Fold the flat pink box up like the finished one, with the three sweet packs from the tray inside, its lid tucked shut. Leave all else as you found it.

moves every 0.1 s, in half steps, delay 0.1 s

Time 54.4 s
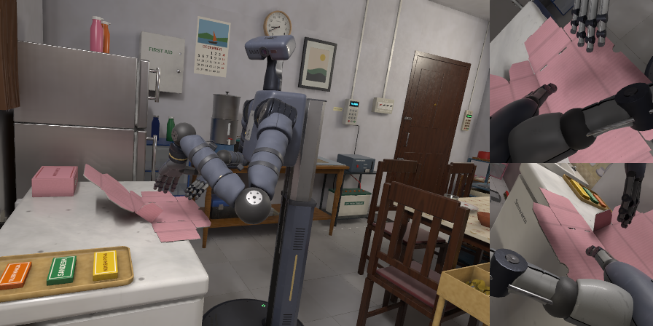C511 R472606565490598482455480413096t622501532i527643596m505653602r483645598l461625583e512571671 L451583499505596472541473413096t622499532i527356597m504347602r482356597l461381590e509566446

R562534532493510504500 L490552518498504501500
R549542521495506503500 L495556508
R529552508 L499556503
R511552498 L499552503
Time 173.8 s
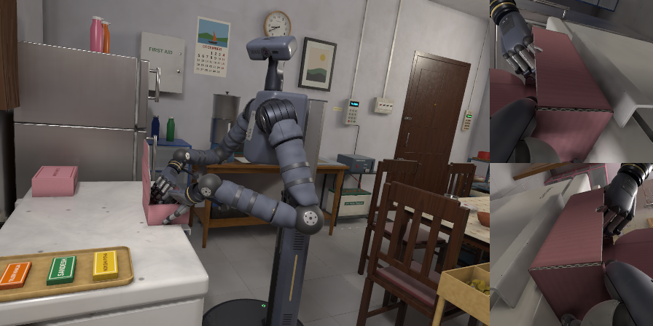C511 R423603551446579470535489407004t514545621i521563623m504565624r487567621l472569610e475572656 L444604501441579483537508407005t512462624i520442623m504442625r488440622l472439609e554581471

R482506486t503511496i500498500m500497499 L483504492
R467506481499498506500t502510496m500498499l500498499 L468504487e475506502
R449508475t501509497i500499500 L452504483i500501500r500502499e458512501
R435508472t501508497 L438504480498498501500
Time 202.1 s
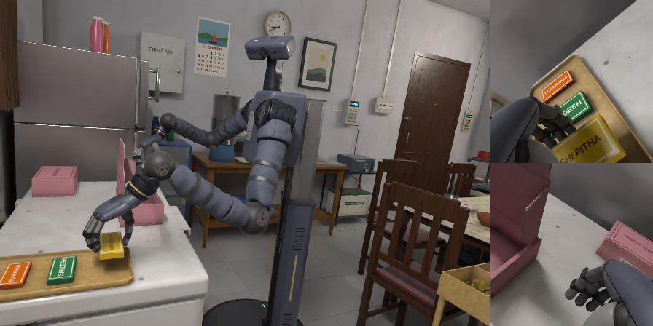C511 R405576579515597480418501443049t515515624i521579626m503579626r487579622l473581609e463554665 L427590432500600500592500540047t515485624i521423625m504423625r487423622l473427609e514581465

L536468595502496499500
L531474598
L525480600
L517486603
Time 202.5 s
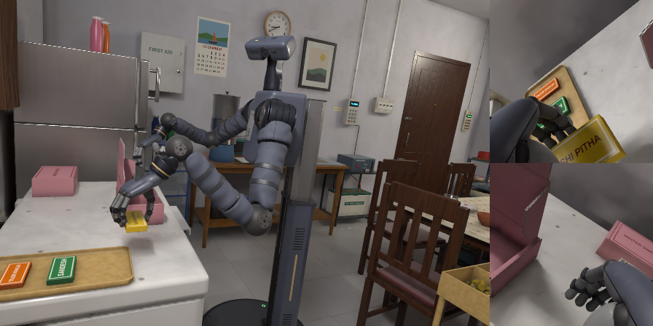C511 R406575579515597480418501443049t515515624i521579626m503579626r487579622l473581609e463554665 L434583452499600500591501542047t515485624i521423625m504423625r487423622l473427609e517585472

L504494604
L489498603
L476500600
L463500599500500500500t499488498e455500533
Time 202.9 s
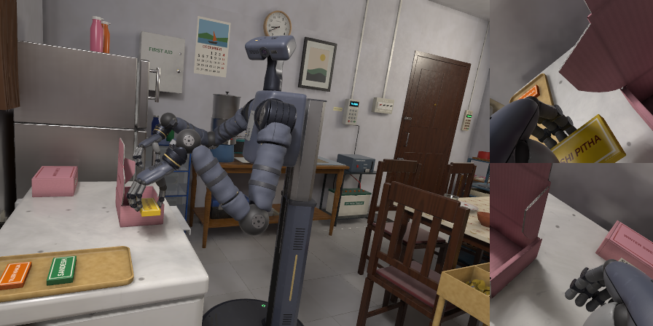C511 R406575579515597480418501443049t515515624i521579626m503579626r487579622l473581609e463554665 L435581475500600500591500542047t515485624i521423625m504423625r487423622l473427609e515588481

L457498598e449492516
L455498594e443484503
L454500593e437480502
L454502593e435476498
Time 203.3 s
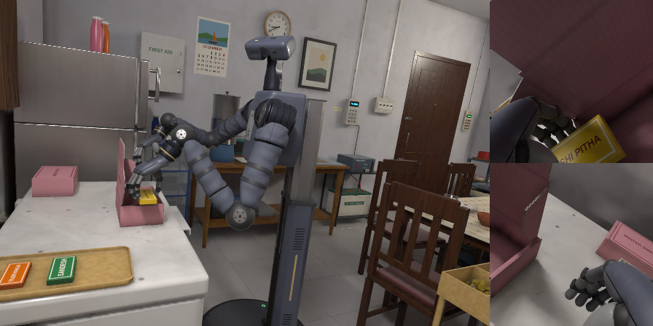C511 R405575579515597480418501443049t515515624i521579626m503579626r487579622l473581609e463554665 L426581497500600500591500542047t515485624i521423625m504423625r487422622l473427609e503587485

L459512585e446478501
L466528571e462482500
L480548543e495496496
L494562513e524508492
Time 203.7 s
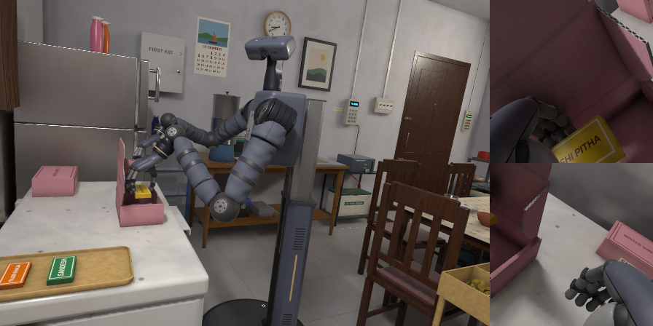C511 R405576579515597480418501443049t515515624i521579626m503579626r487579622l473581609e463554665 L417584516500600500591500542047t515485624i521423625m504423625r487422622l473427609e492582485

L500570500
R502500499 L502566499e539518506
L502546499e530514510
L500526500
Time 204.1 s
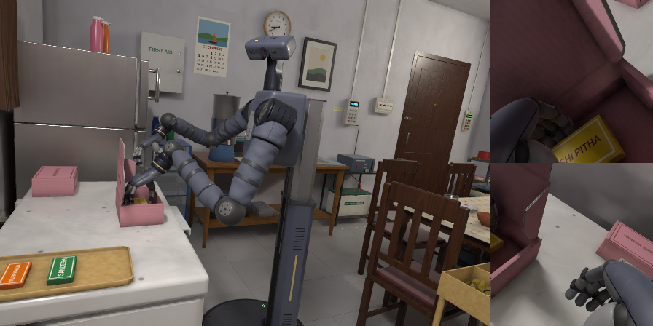C511 R406575579515597480418501443049t515515624i521579626m503579626r487579622l473581609e463554665 L416598517500600500591500542047t515485624i521423625m504423625r487422622l473427609e498585485

L500516500
L502514499
L500508500
hold
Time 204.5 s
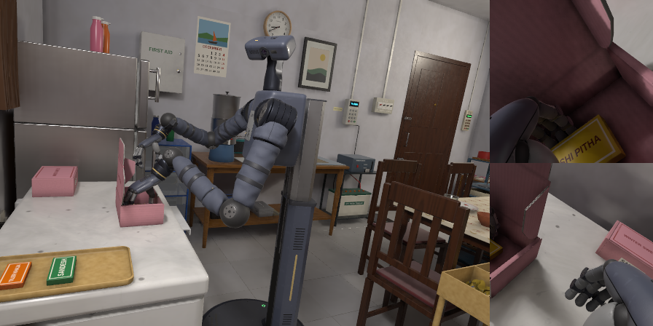C511 R406576579515597480418501443049t515515624i521579626m503579626r487579622l473581609e463554665 L416603517500600500591500542047t515485624i521423625m504423625r487422622l473427609e501586485

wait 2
Lt500494500i500503500m500502500r500501500
Lt499500500i500501500m500501500r500501500
Lt500501500i500498500m500498500r500498500l500498500
Lt500502500i500497500m500497500r500497500l500497500
Lt500503500i500496500m500496500r500495500l500495500
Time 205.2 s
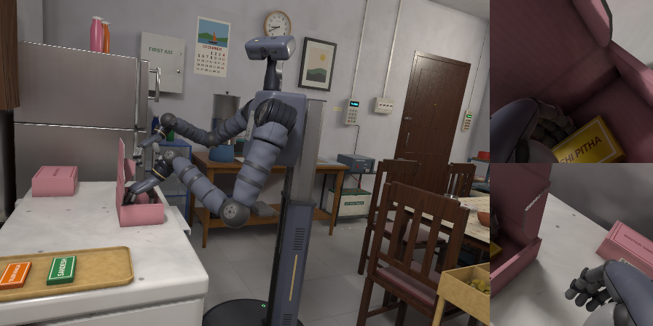C511 R406576579515597480418501443049t515515624i521579626m503579626r487579622l473581609e463554665 L416603517499600500591500542050t514487624i521422625m504422626r487422622l473427609e501586485

Lt500507500i500493500m500492500r500492500l500488500
Li500493500r500493500
Lt501504500
hold
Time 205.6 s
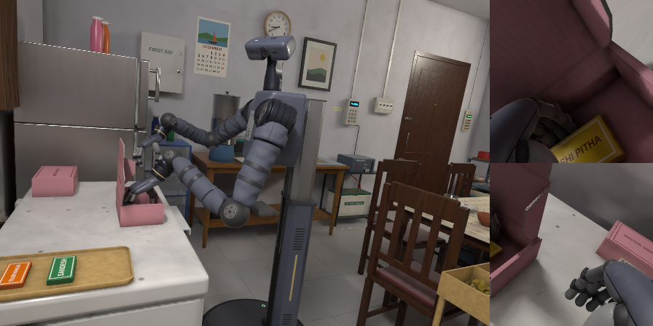C511 R406576579515597480418501443049t515515624i521579626m503579626r487579622l473581609e463554665 L416603517499600500591500542063t514493624i521415625m504414626r487414622l473415609e501586485

hold
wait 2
L502480499
L503448501
L503426501
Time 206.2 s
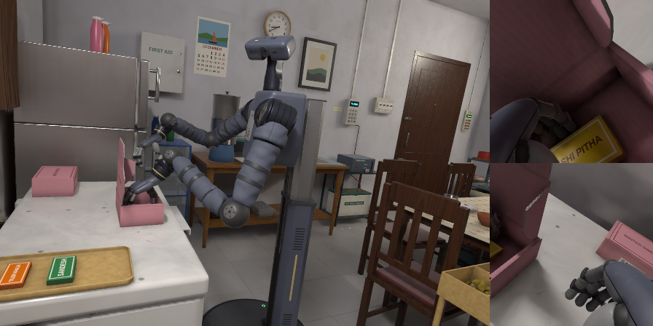C511 R406576579515597480418501443049t515515624i521579626m503579626r487579622l473581609e463554665 L416602517500600500591500542066t515494624i521413625m504413626r487413622l473413609e500586485

L504422500e458482501
L512432481e467480478
L525450449e495486458
L536472425e525492442
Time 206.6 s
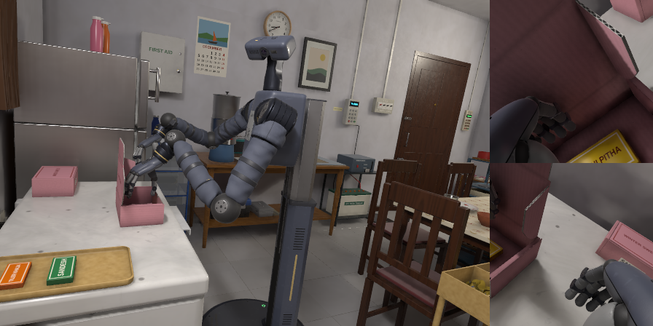C511 R406576579515597480418501443049t515515624i521579626m503579626r487579622l473581609e463554665 L418586516499600500591501542066t515494624i521413625m504413626r487413622l473413609e493582484

L543490411e547490425
L545498406e561490424
L545500406e569488433
L540500406e572486438
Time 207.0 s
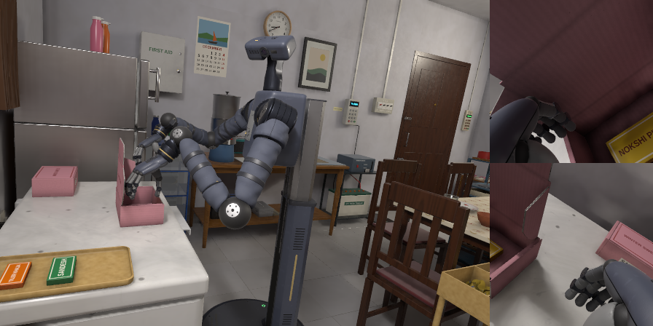C511 R406575579515597480418501443049t515515624i521579626m503579626r487579622l473581609e463554665 L427582497499600501591500542066t515494624i521413625m504413626r487413622l473413609e502580469

L534502403e571480441
L520504400e564476448
L503506399
L485510401
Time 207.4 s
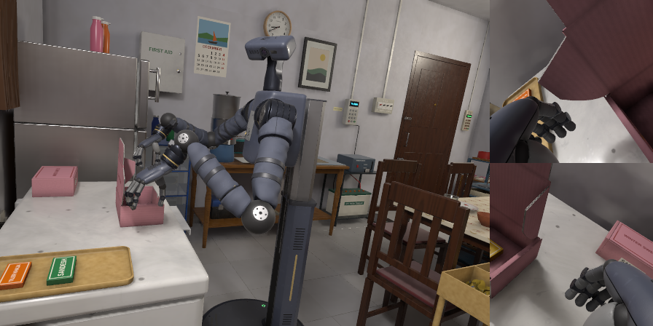C511 R406575579515597480418501443049t515515624i521579626m503579626r487579622l473581609e463554665 L434582476499600501591500542066t515494624i521413625m504413626r487413622l473413609e518576456

L470512403500502500500
L461512404
L460510402498502501500
L461510404498502501500
